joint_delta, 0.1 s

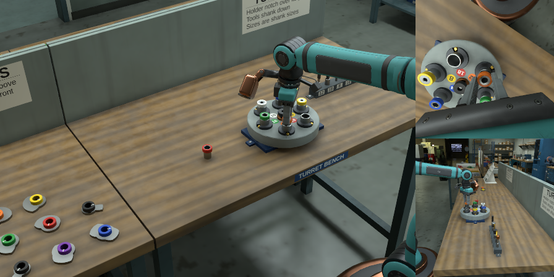R joints -17 -10 110 0 81 -28, 527 144 106, 0 0 -100, -71 70 0, 30. Base. Camera -675 1038 1102, 72 -37 -59, -47 -88 -3

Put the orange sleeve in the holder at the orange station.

R499500509500490501490 B500500500
